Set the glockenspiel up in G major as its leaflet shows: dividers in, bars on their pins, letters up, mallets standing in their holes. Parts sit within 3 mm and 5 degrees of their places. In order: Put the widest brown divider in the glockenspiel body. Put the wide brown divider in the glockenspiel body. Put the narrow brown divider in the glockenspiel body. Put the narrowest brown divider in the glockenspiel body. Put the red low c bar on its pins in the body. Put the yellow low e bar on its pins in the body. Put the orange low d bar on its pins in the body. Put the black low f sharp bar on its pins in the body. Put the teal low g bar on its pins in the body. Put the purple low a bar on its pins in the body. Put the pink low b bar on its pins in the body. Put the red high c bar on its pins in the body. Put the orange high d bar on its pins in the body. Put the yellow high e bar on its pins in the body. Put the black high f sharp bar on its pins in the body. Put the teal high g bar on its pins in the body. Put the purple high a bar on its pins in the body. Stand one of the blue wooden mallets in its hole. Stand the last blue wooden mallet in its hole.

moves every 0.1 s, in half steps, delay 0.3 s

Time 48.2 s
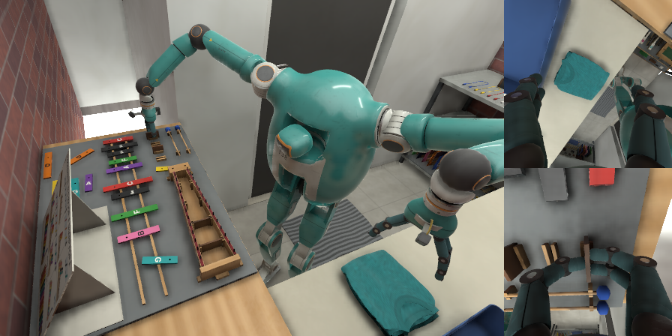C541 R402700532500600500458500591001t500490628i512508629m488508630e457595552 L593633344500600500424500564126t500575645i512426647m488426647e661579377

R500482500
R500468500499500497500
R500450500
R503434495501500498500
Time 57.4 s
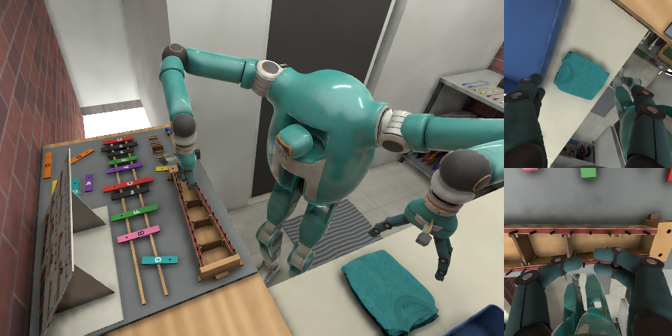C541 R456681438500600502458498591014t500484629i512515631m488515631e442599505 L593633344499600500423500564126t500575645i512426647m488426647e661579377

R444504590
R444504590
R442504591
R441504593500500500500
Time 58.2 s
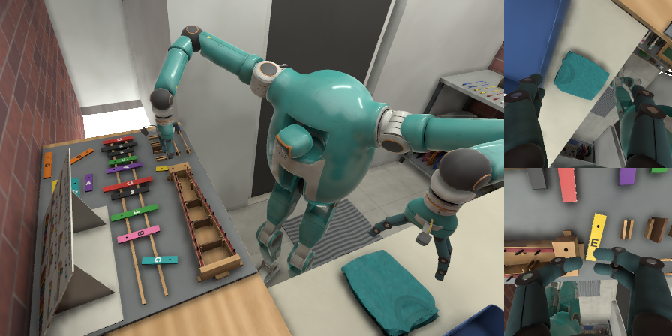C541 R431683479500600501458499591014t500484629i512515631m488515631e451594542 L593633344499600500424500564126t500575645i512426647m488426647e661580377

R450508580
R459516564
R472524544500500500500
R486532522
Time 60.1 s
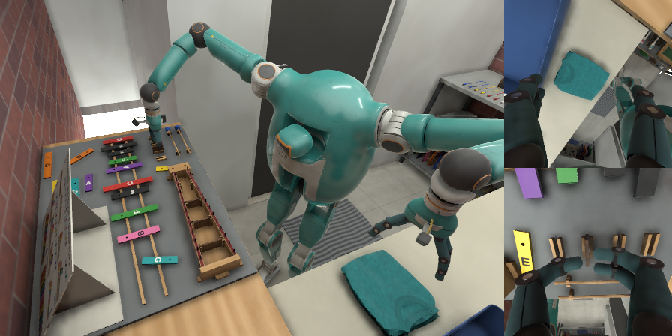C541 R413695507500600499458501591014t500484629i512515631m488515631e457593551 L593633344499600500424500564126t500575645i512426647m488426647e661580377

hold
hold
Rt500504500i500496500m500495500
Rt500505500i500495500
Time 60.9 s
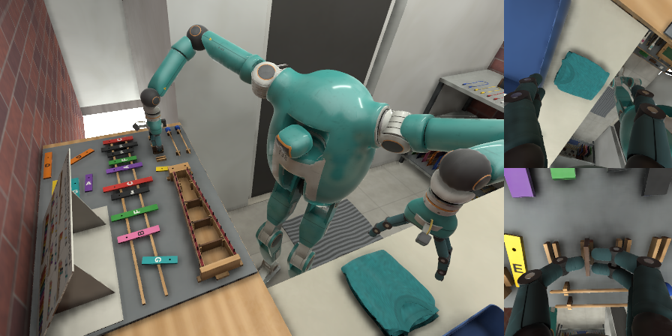C541 R413699507500600499458500591007t500487629i512512631m488511631e455595550 L593633344499600500424500564126t500575645i512426647m488426647e661580377

Rt500503497i500497498m500497497
Rt500508494i500495496m500494495
Rt500512492i500493494m500491494
R500498500
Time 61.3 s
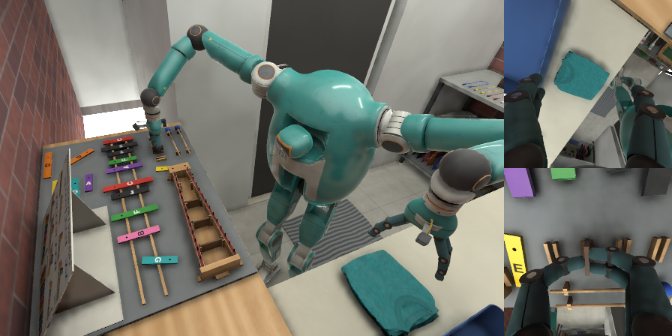C541 R413699507500600499458500591004t500487630i512508632m488508632e456595550 L593633344499600500424500564126t500575645i512426647m488426647e661580377

R501492498i500492496
R501486498t500510494m500491495
R500478500
R500462500501500498500
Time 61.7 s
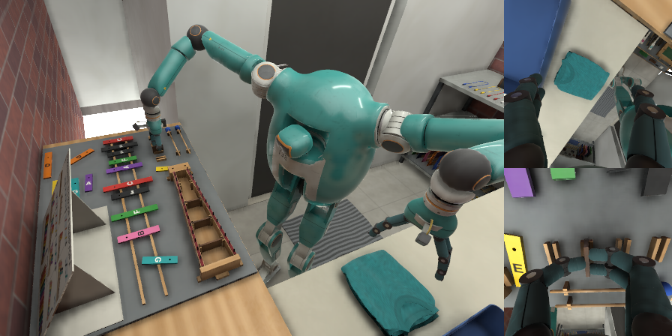C541 R413699507500600499458500591001t500490628i512508630m488507630e456595550 L593633344500600500424500564126t500575645i512426647m488426647e661580377

R501444498502502496500
R505432491503502495500
R512430482503500495500
R525446461503498495500
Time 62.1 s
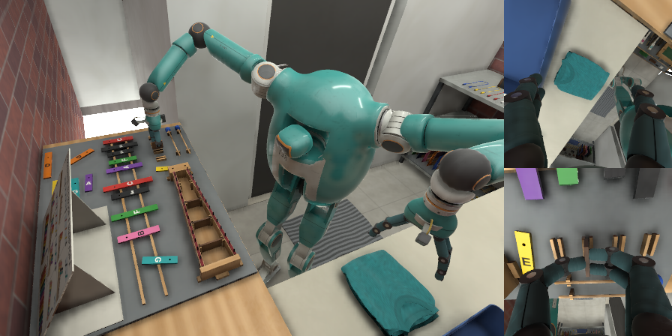C541 R413692507500600500458500591001t500490628i512508630m488507630e457593551 L593633344499600500424500564126t500575645i512426647m488426647e661580377

R539468441503500495500
R549486426504500493500
R555496419504500493500
R557500415503500495500e470508454
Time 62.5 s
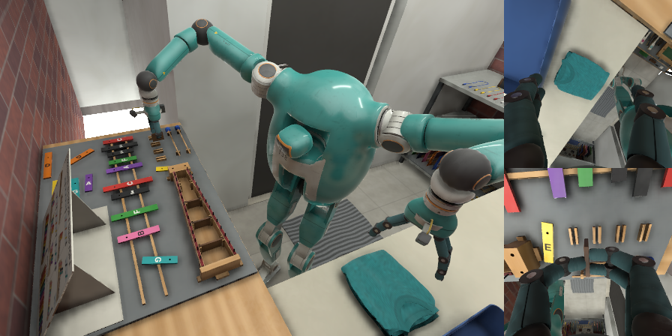C541 R417679500504600501458500591001t500490628i512508630m488507630e459591553 L593633344499600500424500564126t500575645i512426647m488426647e661580377

R556500414501500494500
R555500416501500494500
R558504418504500493500
R557500415501500494500
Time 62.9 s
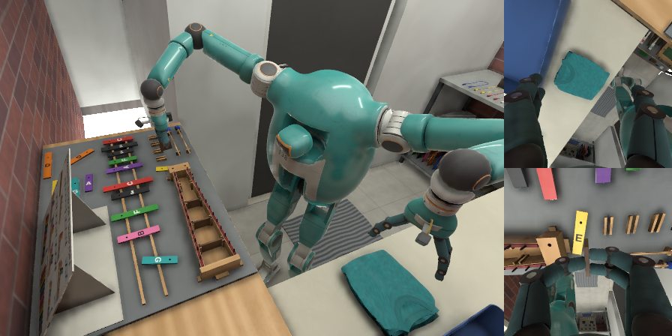C541 R430678482508600504458500591001t500490628i512508630m488507630e454592546 L593633344499600499424500564126t500575645i512426647m488426647e661580377

R555500416501500494500
R552500421501500494500e477506424
R548502428503500495500
R536514447
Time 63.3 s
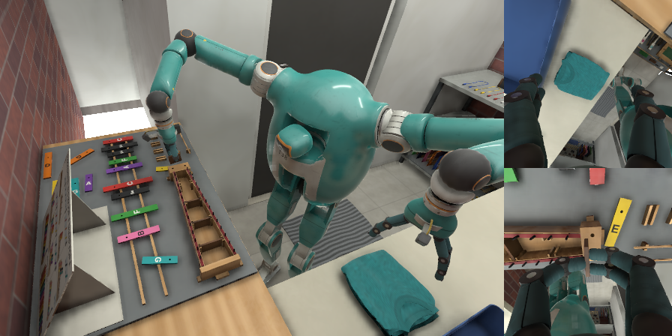C541 R442678464513599506458500591001t500490628i512508630m488507630e447595532 L593633344500600500423500564126t500575645i512426647m488426647e661579377

R524524465499500497500
R511526483
R503520495
R500514500
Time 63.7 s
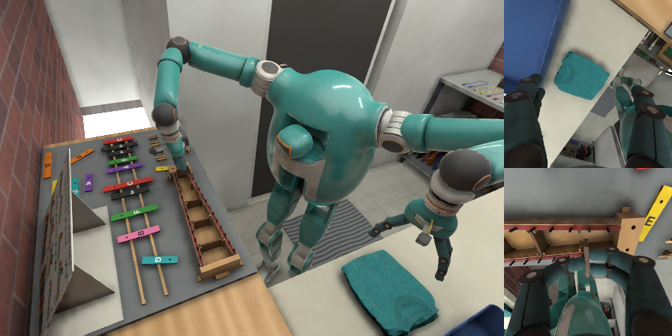C541 R451680450516598508458500591001t500490628i512508630m488507630e443597517 L593633343500600500424500564126t500575645i512426647m488426647e661580377

R500508500
hold
hold
R500500500
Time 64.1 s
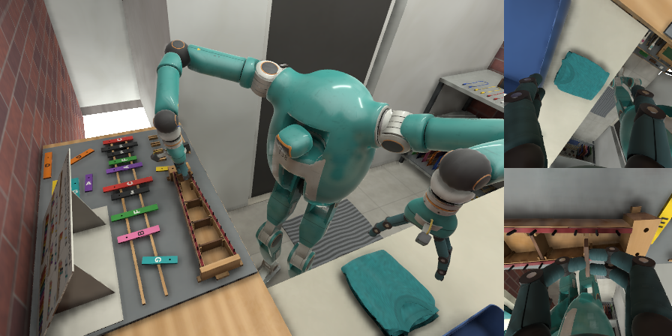C541 R452684449516598507458500591001t500490628i512508630m488507630e442599515 L593633344499600499424500564126t500575645i512426647m488426647e661580377

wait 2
R500502500502500501500
R500504500i500492495m500491496
R500506500501498503500
R499506502
R499508502502500501500
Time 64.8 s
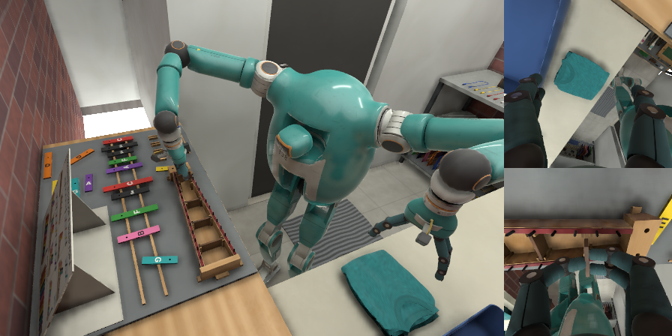C541 R452684449516598508458500591001t500490628i512508630m488507630e442600514 L593633344499600500423500564126t500575645i512426647m488426647e661580377

R500508500
R498508499
R496504498
R496502498
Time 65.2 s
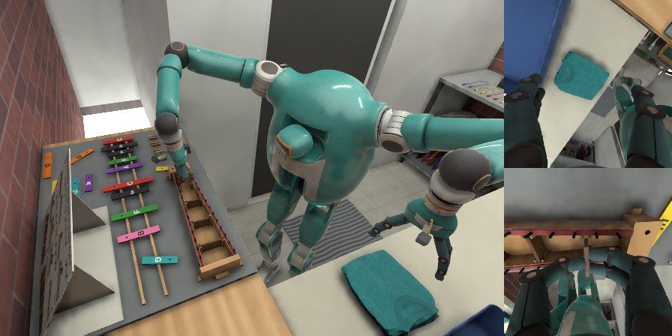C541 R452686449515599509458498591001t500490629i512507630m488507631e442600514 L593633344499600500424500564126t500575645i512426647m488426647e661580377

R498502499499500502500
R500504500497500505500
R502504501494500511500
R502504501494500515500
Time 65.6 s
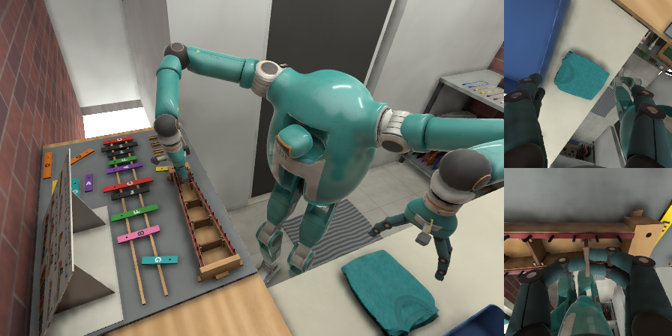C541 R451687448515599509458498591001t500490629i512508630m488507631e442601513 L593633344499600500424500564126t500575645i512426647m488426647e661580377

R504504502494500515500
R504508502493500512500
R504510502493500512500
R504510502495500509500
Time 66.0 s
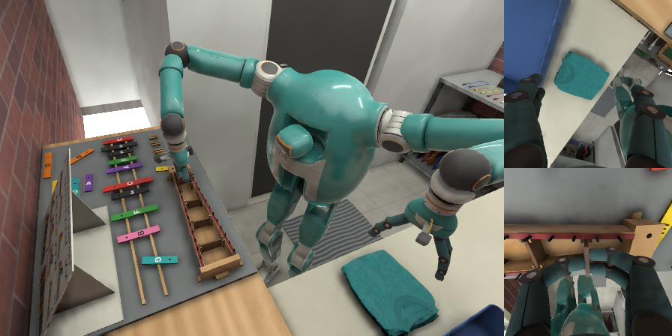C541 R452688449506600505458498591001t500490629i512508630m488507631e442600514 L593633344499600500424500564126t500575645i512426647m488426647e661580377

R502510501
R502510501
R502510501
R500510500
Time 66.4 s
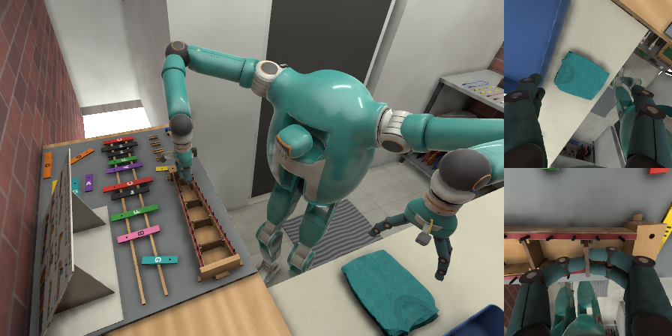C541 R452690449499600501458499591001t500490629i512507630m488507631e442600516 L593633344499600500424500564126t500575645i512426647m488426647e661580377

R500510500
R501510498
R501510498
R500506500
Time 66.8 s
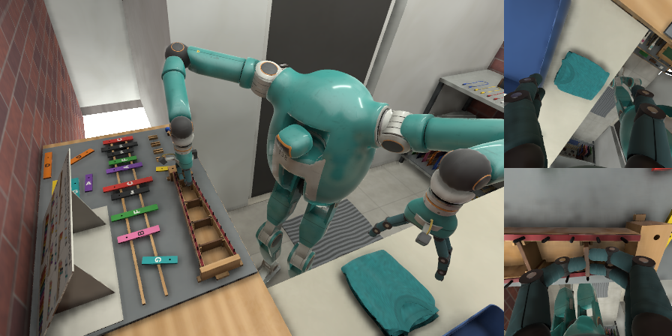C541 R452692449499600501458499591001t500490629i512507630m488507631e442601515 L593633344499600500424500564126t500575645i512426647m488426647e661580377

R500502500
hold
hold
Rt500505498i500496498m500495498
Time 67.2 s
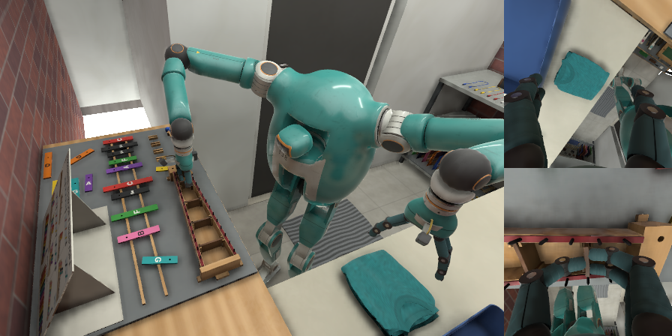C541 R453693449499600501458498591001t500490629i512507630m488507630e442602515 L593633344499600500424500564126t500575645i512426647m488426647e661580377

Rt500500501i500499500m500499500
Rt500498500i500501500m500501500
Rt500497499i500503500m500503500
Rt500497499i500504499m500505500
Rt500495500i500506500m500508501
Rm500508501
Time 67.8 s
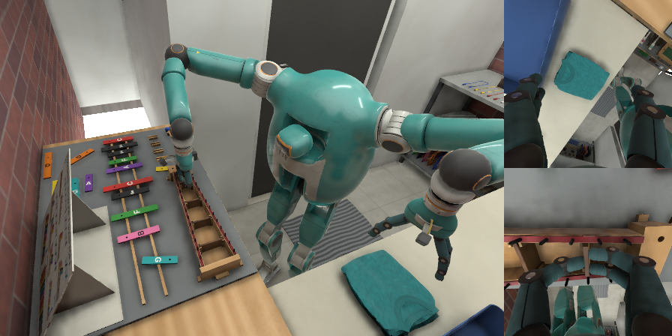C541 R453693449499600501458498591004t500487630i512508631m488508630e442602515 L593633344499600500423500564126t500575645i512426647m488426647e661580377

Rt500499501m500508501
Ri500502500m500506501
R500502500t500501500m500503501
R500496500m500499500
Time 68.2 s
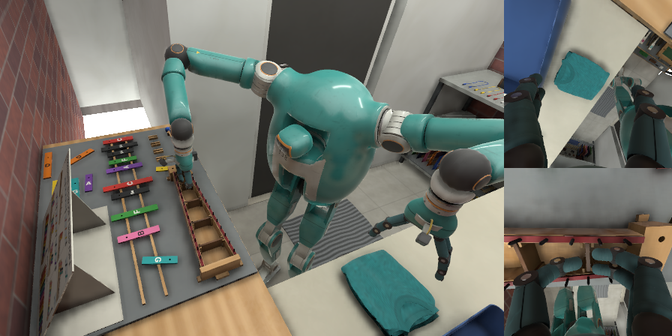C541 R453694449499600501458499591014t500483629i512514630m488514630e441602515 L593633344499600500424500564126t500575645i512426647m488426647e661580377

R500486500m500498500
R498472499m500497500
R497456501
R485450503t500494500i500506500m500505500e508472515
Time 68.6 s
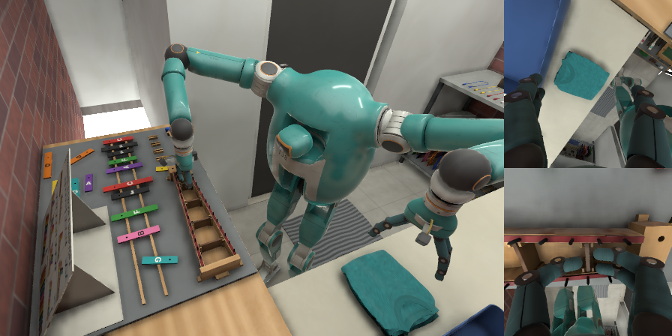C541 R453693449499600501458499591016t500484629i512515630m488517631e442602515 L593633344499600500424500564126t500575645i512426647m488426647e661580377

R467460503
R446480503
R425500505
R409510505
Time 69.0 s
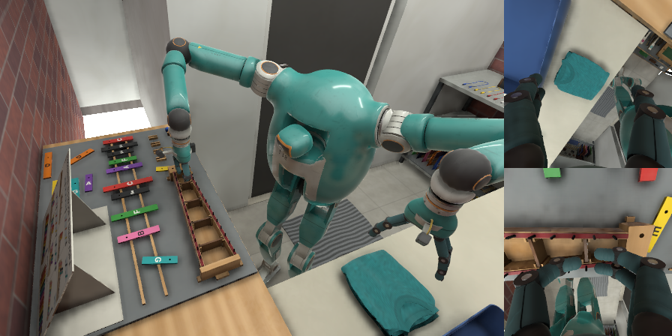C541 R450684449499600501458499591019t500481629i512517630m488517631e443598518 L593633344499600499424500564126t500575645i512426647m488426647e661579377

R403514507498500499500
R400516508
R400516508
R400516508
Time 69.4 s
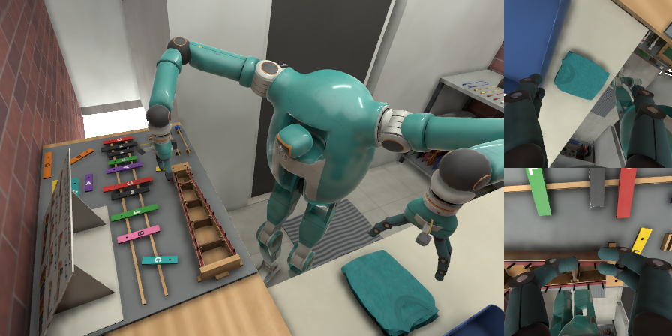C541 R433684450500600501458499591026t500478629i512521630m488521631e443598519 L593633344499600500423500564126t500575645i512426647m488426647e661579377

R403516507
R415520506500502500500e493520467
R435528503e497520469
R458532502499500502500
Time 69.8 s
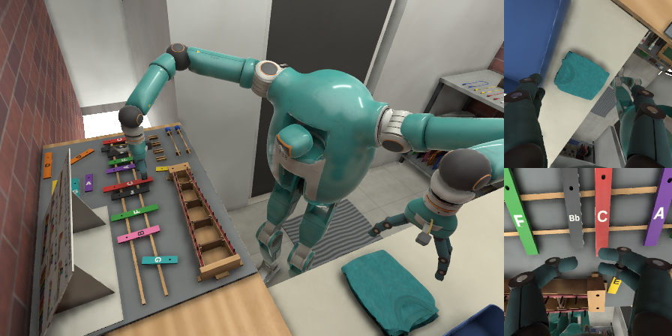C541 R411687452500600500458500591027t500478629i512521630m488521631e442602516 L593633344499600499424500564126t500575645i512426647m488426647e661579377

R479528500
R495526502
R500516500
hold
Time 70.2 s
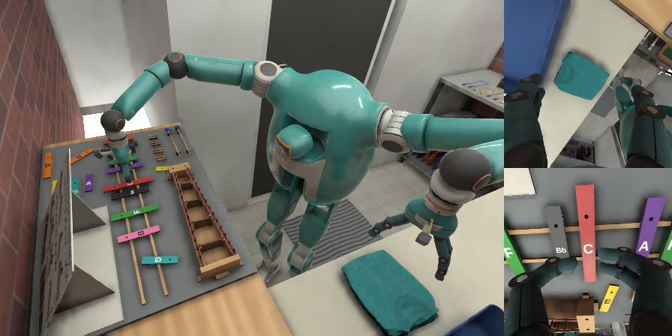C541 R398693453500600500459500591027t500478629i512521630m488521631e441607510 L593633344499600499424500564126t500575645i512426647m488426647e661580377

R500502500
hold
hold
hold
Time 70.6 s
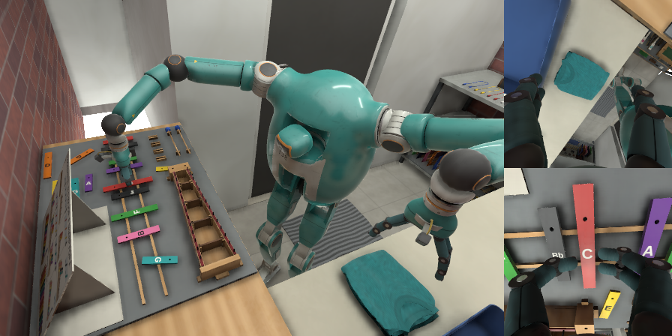C541 R398696453500600500458500591027t500478629i512521630m488521631e440610508 L593633344499600500423500564126t500575645i512426647m488426647e661579377

hold
R500508500
R498516499
R498524499
R499526497498498499500
R499520497
R500512500500500500500
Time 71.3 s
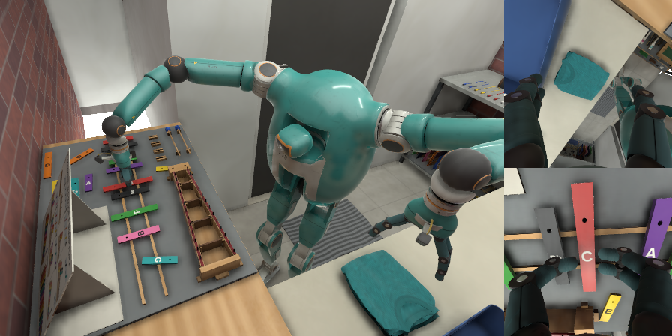C541 R398699453500600500458500591027t500478629i512521630m488521631e440611508 L593633344499600500424500564126t500575645i512426647m488426647e661579377

R500506500
hold
hold
Rt500505500i500496500m500496500
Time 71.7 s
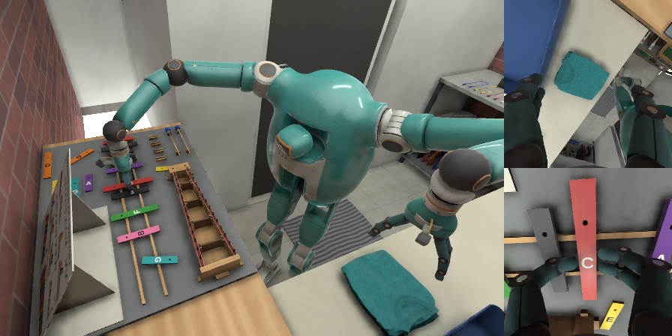C541 R398702453500600500458500591027t500478629i512521630m488521631e440613507 L593633344499600500424500564126t500575645i512426647m488426647e661579377

Rt500506500i500495500m500495500
Rm500495500
Rt500499500i500495500m500495500
Rt500501499i500498499m500498499
Rt500502498m500498498
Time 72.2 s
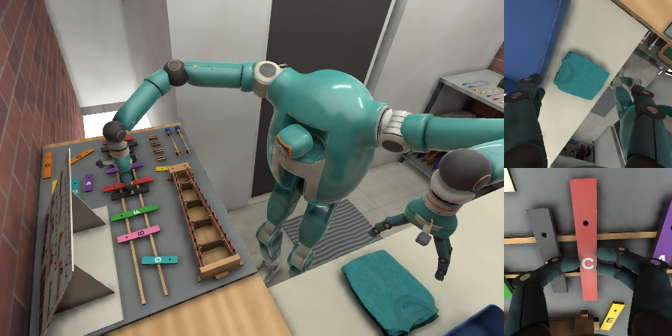C541 R398703453500600500458500591020t500481629i512518631m488518631e440613507 L593633344499600500424500564126t500575645i512426647m488426647e661579377

Rt500505498i500498499m500498498
R500498500
R500494500
R500486500
R500476500500502500500i500496499m500496499
R499460502500506500500
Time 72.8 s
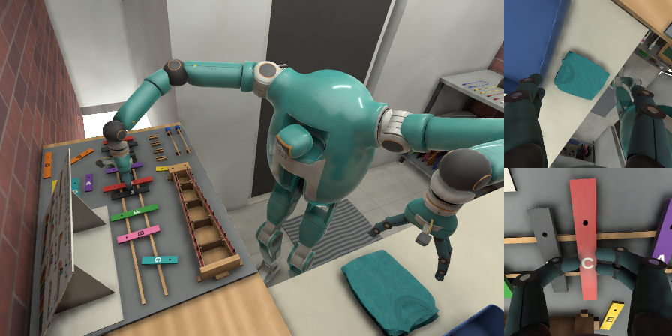C541 R398702453500600500458500591019t500481630i512517631m488517630e440613507 L593633344500600500423500564126t500575645i512426647m488426647e661579377

R499442502500508500500t500505497i500495498
R500420500500508500500t500506497m500495498
R503408499500510500500
R510410490500510500500t500508496i500494497m500494498
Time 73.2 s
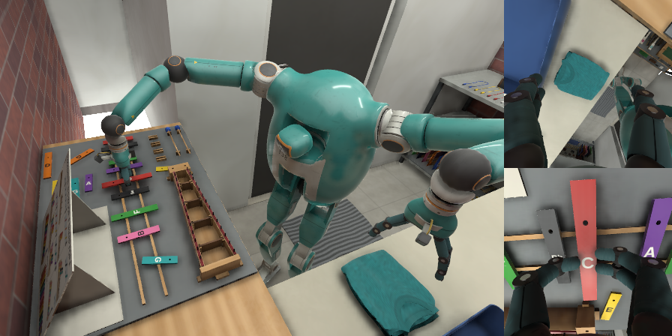C541 R398695453500600500460500592019t500481630i512517631m488517631e440610508 L593633344499600500424500564126t500575645i512426647m488426647e661579377

R519424478500510500500
R534450459501512498500
R548472442501512498500t500509495i500492496m500493497e501480469
R559488429500510500500
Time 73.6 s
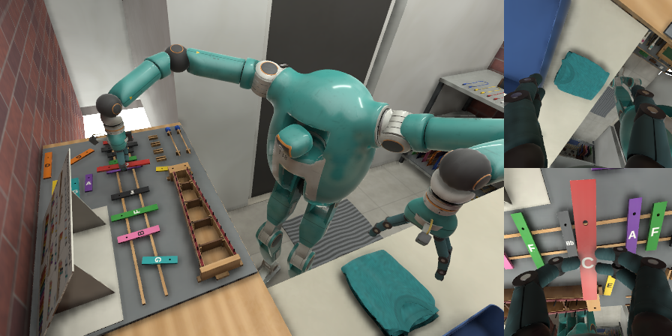C541 R399676451500600499467501594019t500481630i512517631m488517631e441602512 L593633344499600500424500564126t500575645i512426647m488426647e661579377

R564496423500510500500
R565498422501512498500
R564500423501512498500
R556500435500508500500
